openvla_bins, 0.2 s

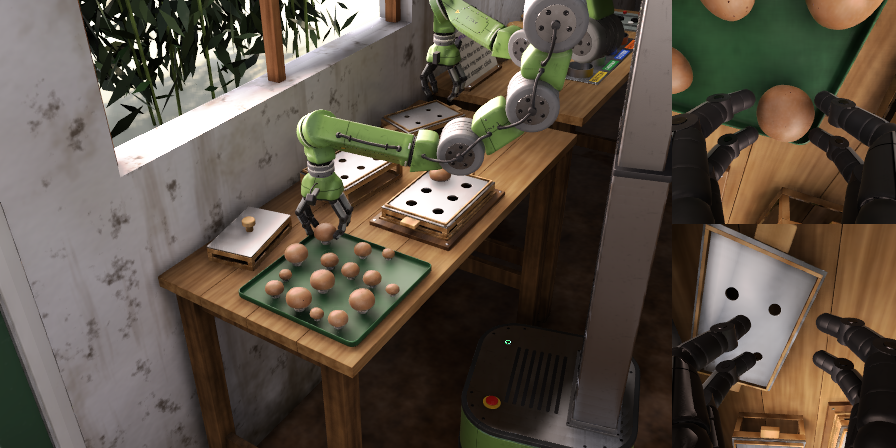R 313 -385 2118, 5 85 53, 81 28 -52, 54, tips 18 -35 146, 18 35 146, -18 34 146, -18 -35 146. L -24 9 1692, 5 84 54, -95 -13 30, 49, tips 19 33 146, 18 -32 146, -18 -31 146, -18 32 146. Base. Camera 960, -5 -84 -54

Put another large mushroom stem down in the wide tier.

128 128 128 128 128 128 109 128 128 128 128 128 128 128 128 128 128 128 128 128 132 130 128 128 128 84 128 125 128 128 131 128 128 131 128 128 125 128 128 128 128
